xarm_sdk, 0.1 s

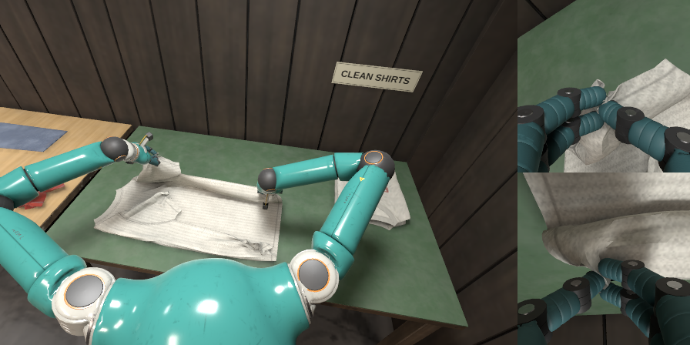R 533 -223 880, 55 -15 -82, 27 96 0, 0, tips 0 -8 145, 12 4 146, -12 3 147. L 646 209 986, 68 -21 -70, -60 -71 -37, 0, tips 0 5 141, 12 -6 144, -12 -7 144. Base. Camera -159 -53 1652, 71 -13 -69, -13 -99 5
right.set_servo_cartesian([532.6, -223.3, 880.3, 179.9, 34.6, 164.2])
right.set_gripper_position(0)
right.move_thumb(0.0, -7.6, 145.2)
right.move_index(11.5, 3.8, 146.0)
right.move_middle(-11.5, 3.4, 147.0)
left.set_servo_cartesian([645.9, 209.4, 985.7, -152.2, -37.3, -58.0])
left.set_gripper_position(0)
left.move_thumb(0.0, 4.8, 141.1)
left.move_index(11.5, -6.3, 144.0)
left.move_middle(-11.5, -6.9, 144.3)
base.move(0.0, 0.0, 0.0)

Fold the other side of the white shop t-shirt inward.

right.set_servo_cartesian([532.7, -223.3, 879.7, 179.9, 34.6, 164.2])
right.move_thumb(0.0, 22.8, 124.7)
right.move_index(11.5, -19.6, 132.0)
right.move_middle(-11.5, -23.2, 130.8)
left.set_servo_cartesian([646.0, 209.5, 984.5, -152.8, -37.3, -57.6])
left.move_thumb(0.0, -16.0, 128.0)
left.move_index(11.5, 10.8, 134.8)
left.move_middle(-11.5, 11.7, 134.9)
base.move(-0.1, -0.1, 0.0)
